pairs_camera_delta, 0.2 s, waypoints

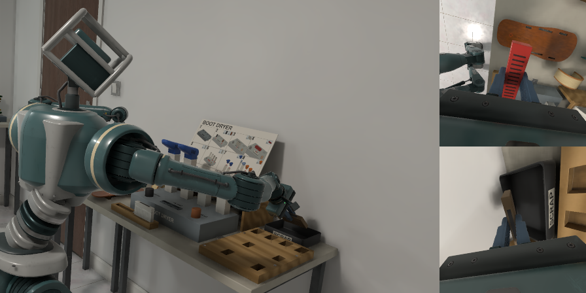R 254 246 1435, 46 61 64, -53 77 -36, 13. L -427 75 1640, -12 98 16, 68 -3 73, 27. Base. Camera 538, 11 -98 -16

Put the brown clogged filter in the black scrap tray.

R: position x=+6 y=+41 z=+21 rotation rx=-0.3 ry=+0.0 rz=+0.1 grip=-13 | L: position x=+0 y=+0 z=+0 rotation rx=+0.0 ry=+0.0 rz=+0.0 grip=-27 | base forward=+0 left=+0 turn_left=+0.0
